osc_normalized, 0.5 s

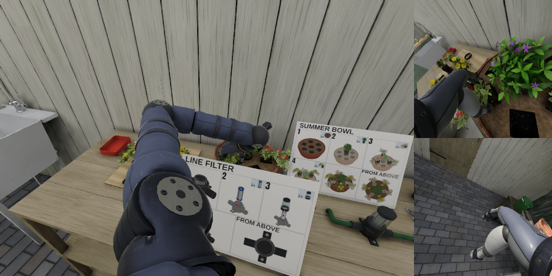R 254 -632 368, 4 4 -100, 58 -82 -1, 86, tips 15 -4 124, 21 97 126, 4 97 125, -13 98 122, -28 98 106. L 381 577 140, 12 6 -99, 44 -90 0, 45, tips 15 -17 124, 21 -77 125, 4 -77 125, -12 -76 122, -27 -74 109. Base. Head 70 35. Camera 80 83 651, 28 77 -57, 94 -34 0

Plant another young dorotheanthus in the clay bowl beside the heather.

[0.000, 0.000, 0.000, 0.000, 0.000, 0.000, -0.79, 0.000, 0.000, 0.000, 0.000, 0.000, 0.000, 0.000, 0.000, 0.000, 0.000, 0.000, 0.000, 0.000, 0.000, 0.000, 0.012, 0.003, -0.096, -0.029, 0.062, 0.001, 0.37, 0.000, 0.000, 0.000, 0.000, 0.000, 0.000, 0.000, 0.000, 0.000, 0.000, 0.000, 0.000, 0.000, 0.000, 0.000, 0.000, 0.000, 0.000, 0.000, 0.000]
